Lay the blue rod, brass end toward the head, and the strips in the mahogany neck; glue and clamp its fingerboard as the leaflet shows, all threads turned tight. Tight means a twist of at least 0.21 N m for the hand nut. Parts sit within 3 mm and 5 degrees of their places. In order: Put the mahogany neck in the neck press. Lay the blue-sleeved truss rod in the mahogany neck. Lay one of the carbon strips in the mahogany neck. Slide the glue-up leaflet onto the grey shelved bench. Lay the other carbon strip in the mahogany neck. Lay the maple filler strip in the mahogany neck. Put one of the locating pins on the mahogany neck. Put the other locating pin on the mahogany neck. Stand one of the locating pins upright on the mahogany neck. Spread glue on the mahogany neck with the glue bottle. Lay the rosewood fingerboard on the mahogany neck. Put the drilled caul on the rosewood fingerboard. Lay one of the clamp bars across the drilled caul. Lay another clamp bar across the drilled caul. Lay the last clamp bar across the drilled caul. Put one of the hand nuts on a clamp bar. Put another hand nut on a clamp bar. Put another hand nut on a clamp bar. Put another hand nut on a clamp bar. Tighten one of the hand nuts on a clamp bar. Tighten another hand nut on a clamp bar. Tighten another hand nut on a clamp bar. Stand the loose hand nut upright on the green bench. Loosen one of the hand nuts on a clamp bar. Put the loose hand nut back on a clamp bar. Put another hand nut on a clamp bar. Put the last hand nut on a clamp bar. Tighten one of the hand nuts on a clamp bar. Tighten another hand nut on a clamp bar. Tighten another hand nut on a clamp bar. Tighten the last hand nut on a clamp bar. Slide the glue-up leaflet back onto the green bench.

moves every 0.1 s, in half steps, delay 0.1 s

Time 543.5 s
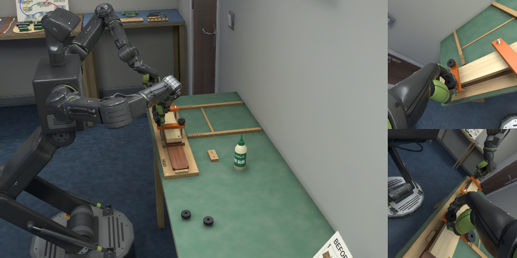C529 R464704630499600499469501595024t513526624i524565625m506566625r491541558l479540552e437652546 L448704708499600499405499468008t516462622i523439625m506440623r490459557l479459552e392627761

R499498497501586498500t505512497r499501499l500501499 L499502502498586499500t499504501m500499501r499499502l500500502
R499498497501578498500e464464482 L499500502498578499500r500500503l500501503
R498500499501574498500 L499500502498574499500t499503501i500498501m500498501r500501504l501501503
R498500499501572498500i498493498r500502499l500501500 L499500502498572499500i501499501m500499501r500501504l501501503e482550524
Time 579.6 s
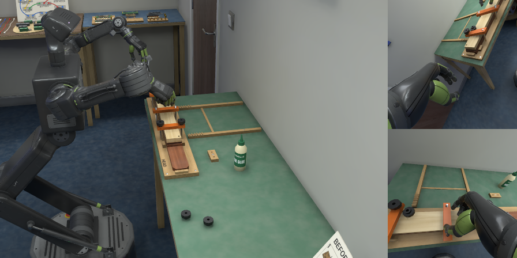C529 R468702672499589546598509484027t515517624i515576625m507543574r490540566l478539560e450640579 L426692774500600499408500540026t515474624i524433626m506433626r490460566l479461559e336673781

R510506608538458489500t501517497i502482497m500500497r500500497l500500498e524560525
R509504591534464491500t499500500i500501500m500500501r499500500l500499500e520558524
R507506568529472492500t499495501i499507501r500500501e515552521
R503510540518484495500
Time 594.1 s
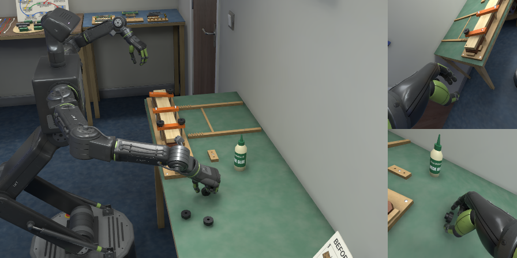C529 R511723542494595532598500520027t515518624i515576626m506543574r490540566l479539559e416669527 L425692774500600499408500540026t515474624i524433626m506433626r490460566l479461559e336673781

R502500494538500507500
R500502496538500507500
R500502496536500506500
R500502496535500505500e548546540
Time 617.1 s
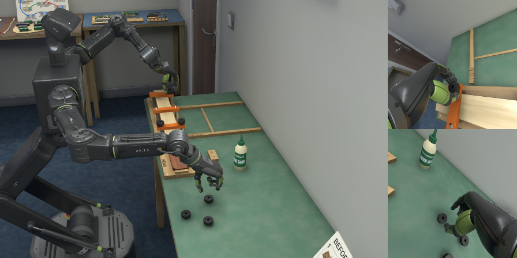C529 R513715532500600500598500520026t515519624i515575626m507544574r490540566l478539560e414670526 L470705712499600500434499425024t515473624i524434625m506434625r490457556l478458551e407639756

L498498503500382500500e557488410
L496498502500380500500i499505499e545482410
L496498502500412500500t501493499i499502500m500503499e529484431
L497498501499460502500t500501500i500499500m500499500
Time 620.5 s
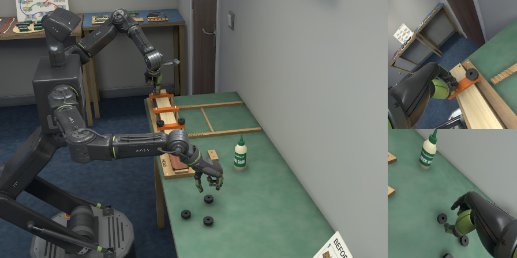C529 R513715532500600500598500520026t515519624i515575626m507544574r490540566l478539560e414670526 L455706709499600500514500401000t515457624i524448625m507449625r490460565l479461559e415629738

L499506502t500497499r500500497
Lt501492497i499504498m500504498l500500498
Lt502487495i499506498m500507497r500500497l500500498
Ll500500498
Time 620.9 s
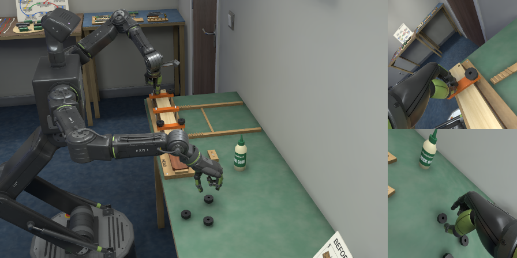C529 R513715532500600500598500520026t515519624i515575626m507544574r490540566l478539560e414670526 L455706709500600500514500401000t515456624i523449625m506449625r490460561l479461555e415629738

Lr500499497l500499498
Ll500499498
Lt501487495i498506498r500499498
hold
L497500501t501490496i499504498m499504497
L496488502t501498498i500499499m500499499r499500503l500500503
L498472503500502500500t500511500i501489500m500490500r500501504l500501504
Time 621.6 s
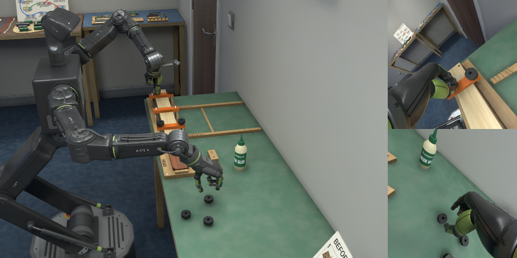C529 R513715532500600500598500520026t515519624i515575626m507544574r490540566l478539560e414670526 L455706709500600500514500401000t515456624i523449625m506450625r491459557l479460552e415629738

L498460506500504500500t500523501i501482501m500479501r500501508l500501507
L498460506i500486500
L500464504i499488500m500487500l501501502
L495460511500508500500l500500501
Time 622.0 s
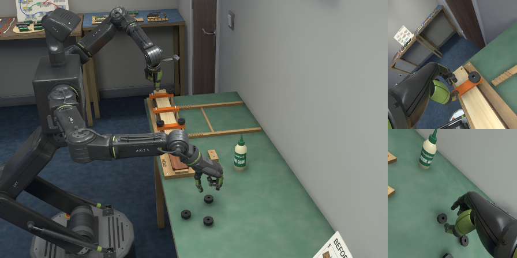C529 R513715532500600500598500520026t515519624i515575626m507544574r490540566l478539560e414670526 L455700710499600500512500401027t515475624i524434626m506432625r490460565l478461559e413626739

L487448525500520500500e462472523
L473454554500544500500
L459476588500570500500
L450494606500586500500
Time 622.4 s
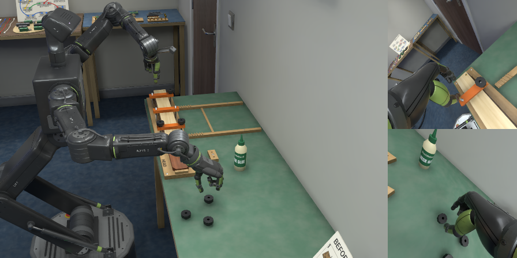C529 R513715532500600500598500520026t515519624i515575626m507544574r490540566l478539560e414670526 L453690716499600500495500400037t515479624i523427625m506427625r490460566l478461560e404622746

L450498606500590500500e352560629
L454498596500586500500e343580609
L457498587503582499500e349610589
L460500579503578499500e365640568
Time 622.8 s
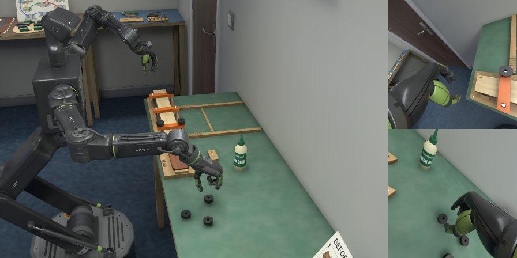C529 R513714532500600500598500520026t515519624i515575626m507544574r490540566l478539560e414670526 L442690737499600499436499423037t515479624i523427625m506427625r490460566l478461560e373634773

L461502577502576501500e383650542
L463500578502574501500
L464500579500574500500
L465500575500576500500
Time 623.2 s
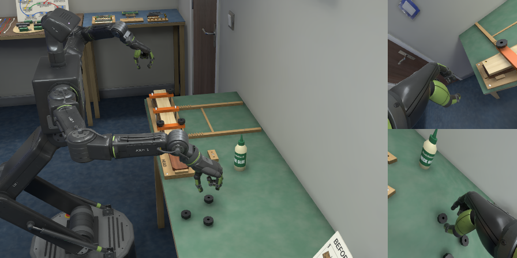C529 R513715532500600500598500520026t515519624i515575626m507544574r490540566l478539560e414670526 L434690754500600500404500470037t515479624i523427625m506427625r490460566l478461560e347664783

L467500571502576501500
L470500566502570501500
L475504555500558500500
L484512533500536500500
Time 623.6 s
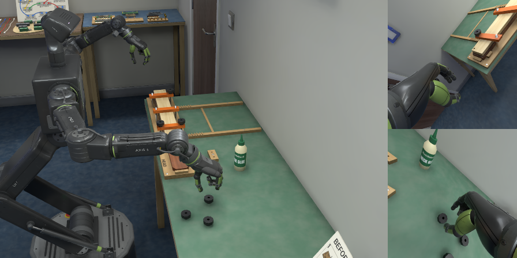C529 R513714532500600500598500520026t515519624i515575626m507544574r490540566l478539560e414670526 L427690769500600500403500524037t515479624i523427625m506427625r490460566l478461560e338676781

L491518514502516501500
hold
hold
L500500500
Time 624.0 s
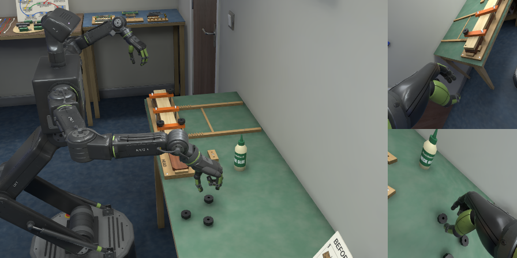C529 R513714532500600500598500520026t515519624i515575626m507544574r490540566l478539560e414670526 L425692773500600499408500540037t515479624i523427625m506427625r490460566l478461560e338677781

hold
Ri500501500
Rt499495501i501507501m499500507
Rt499485502i504514501m498506526
Rt500477501i505523500m498531545
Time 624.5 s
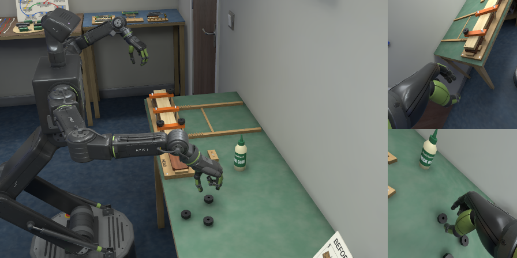C529 R513715532500600500598500520028t515518624i515577626m506544576r490540566l478539560e414670526 L425693773500600500408500540037t515479624i523427625m506427625r490460566l478461560e338677781

Rt500476498i506520499m498555542
Rt501484497i505513498m499550523
Rt500492498i504507498m503529504
Rm503514499
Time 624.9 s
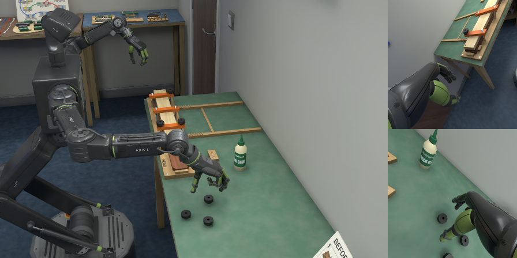C529 R513715532500600500598500520091t515491624i522602626m504592626r490540566l478539560e414670526 L425693773500600500408500540037t515479624i523427625m506427625r490460566l478461560e338677781

hold
R499494502t500507501i500491501m501491500
R499486502t500516501i500488501m500488500
R500478500500490500500t500515501i500487500m500489500
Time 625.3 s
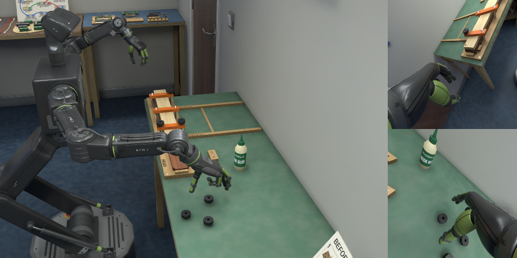C529 R513714532500600500598500520096t515490623i524603625m507603625r490540566l478539560e414670526 L425693773500600500408500540037t515479624i523427625m506427625r490460566l478461560e338677781

R497482501500468500500t500512500i500489500m500488500
R496494502500452500500t500513500i500488500m500488500
R497514501500450500500t500513500i500488500m500488500
R499526502500458500500t500502500i499500500m500499500
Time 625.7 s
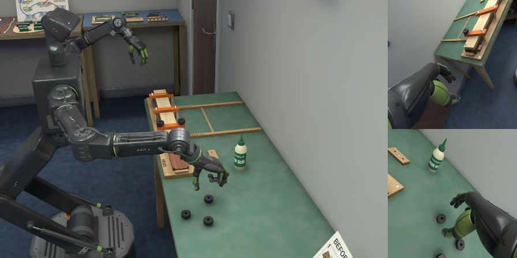C529 R512711532500600500592500540063t515508624i524586626m506585625r490540566l478539560e417670527 L425693773500600500408500540037t515479624i523427625m506427625r490460566l478461560e338677781

R499528502500478500500t500505500i500498500m500497500r500500498l501500499
R497524501t500502500i500495500m500496500r500500499l501500500
R497512501i500495500
R498502499500500500500i500499500m500499500r500500501
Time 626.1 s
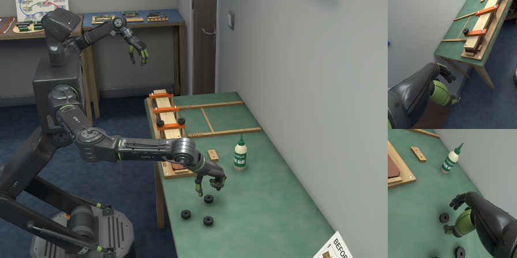C529 R512717533500600500582500557049t515516625i524580626m506580626r490540565l479539559e420672529 L425693773500600500408500540037t515479624i523427625m506427625r490460566l478461560e338677781

R500498500t500507499i500498499m500497499r500500499l500500499
Rt500501500i500499500m500499500r500500501l500500501
hold
Rr500500501l500500501
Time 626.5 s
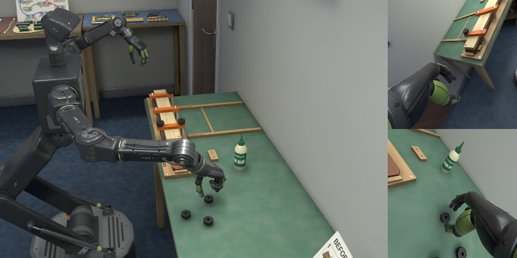C529 R512718533500600500582500557041t515520624i524577625m506576625r490540565l479539559e420672529 L425693773500600500408500540037t515479624i523427625m506427625r490460566l478461560e338677781

hold
hold
R500498500
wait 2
R500504500t500501500i500498500m500498500
R500514500t500504500r500500499l500500499
R499524502t500501500i500499500m500499500
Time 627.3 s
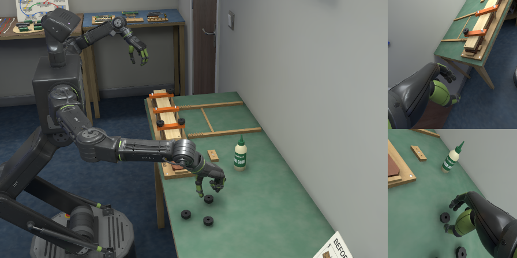C529 R512718533500600500582500557044t515517625i524576626m506576625r490540567l479539560e420672530 L425693773500600500408500540037t515479624i523427625m506427625r490460566l478461560e338677781

R499530502i500499500
R498526499l501500500
R498518499t500506500i500494500m500494500
Rt500503500i500498500m500498500
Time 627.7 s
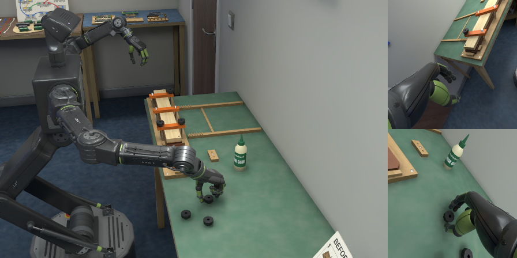C529 R513724533500600500582500557041t515519625i523575626m506575625r490540566l478539559e421674530 L425693773500600500408500540037t515479624i523427625m506427625r490460566l478461560e338677781

R499502502t501513498i500494499m500494498r500500499l500500499
Rt500505500i500494500m500495500r500500501l500500501
Ri500495500r500500501l500500501
Ri500499500m500501500
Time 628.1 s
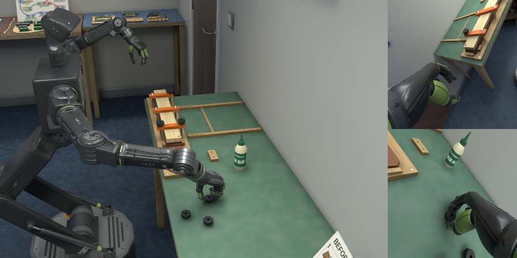C529 R513726533500600500583500557027t515527624i524569625m506569625r490540565l479539559e420674530 L425693773500600500408500540037t515479624i523427625m506427625r490460566l478461560e338677781

Rt501513496i499496498m500497498r500500498l500500498
Rt502524492i499491497m500491496r500500497l501500497
R498496499t503528489i498487496m499488495r500500497
R500484500t503525491i498486496m499487495r500500497l501501497
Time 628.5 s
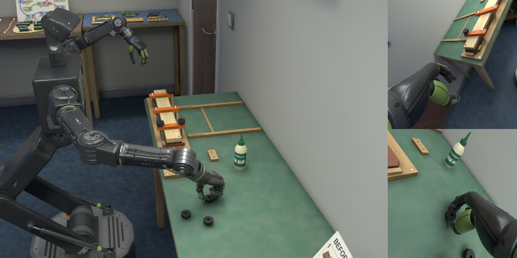C529 R513726533500600500582500557024t515529624i524569625m506568625r490540565l479539558e420674530 L425693773500600500408500540037t515479624i523427625m506427625r490460566l478461560e338677781

R500468500t503525491i498484496m499486495r500500497e501482498
R499444502t502525491r500500497l500500498e500478500
R497418501r500500497l500500498e500480500
R497402505502498501500e506474506
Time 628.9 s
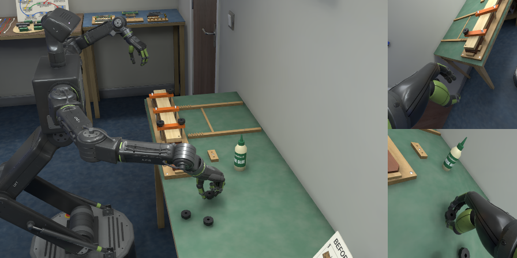C529 R513719533500600500582500557023t516529624i524568625m505567624r490540561l479540555e420672530 L425692773500600500408500540037t515479624i523427625m506427625r490460566l478461560e338676781

R493394515502496501500t502526490m500488496r500501497l500501498 Le504506500
R486402541500490500500
R475420569500484500500
R467448597500480500500t502525491i498486496r500501498l500501498e480486490
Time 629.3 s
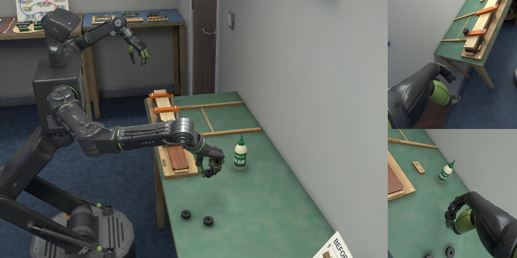C529 R511698537500600501580500560023t516529624i524568625m505567625r490541558l478540553e421667530 L425693773500600500408500540037t515479624i523427625m506427625r490460566l478461560e338677781

R458478615500476500500
R455494623500472500500
R455500623502472501500t502524491m501489496r499502499
R458500627502472501500
